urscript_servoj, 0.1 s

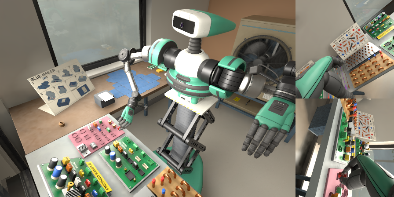R joints 40 76 -85 133 -20 -45 37, 386 -209 43, 59 -34 -74, 55 83 5, 0, tips 15 37 125, 16 57 126, 6 45 65, -10 42 57, -22 41 52. L joints 112 115 -69 130 99 -88 16, 296 420 394, 0 -1 -100, -100 0 0, 96, tips 15 12 123, 21 -106 124, 4 -106 125, -13 -107 122, -28 -104 102. Torso joints 307. Base. Camera 775 449 783, -56 -60 -57, -73 69 0
servoj([0.6910, 1.3240, -1.4917, 2.3268, -0.3531, -0.7880, 0.6392]) # right
rq_move(255) # right
set_thumb([0.015, 0.037, 0.125]) # right
set_index([0.016, 0.057, 0.126]) # right
set_middle([0.006, 0.045, 0.065]) # right
set_ring([-0.010, 0.042, 0.057]) # right
set_little([-0.022, 0.041, 0.052]) # right
servoj([1.9548, 2.0152, -1.2040, 2.2664, 1.7259, -1.5360, 0.2792]) # left
rq_move(0) # left
set_thumb([0.015, 0.012, 0.123]) # left
set_index([0.021, -0.106, 0.124]) # left
set_middle([0.004, -0.106, 0.125]) # left
set_ring([-0.013, -0.107, 0.122]) # left
set_little([-0.028, -0.104, 0.102]) # left
set_torso([0.307])
set_base([0.000, 0.000, 0.0000])

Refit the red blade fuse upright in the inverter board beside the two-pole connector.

servoj([0.7311, 1.2900, -1.4609, 2.3415, -0.1348, -0.8929, 0.6167]) # right
set_thumb([0.016, 0.046, 0.122]) # right
set_index([0.017, 0.049, 0.123]) # right
set_middle([0.006, 0.044, 0.065]) # right
set_ring([-0.010, 0.042, 0.058]) # right
set_little([-0.021, 0.041, 0.052]) # right
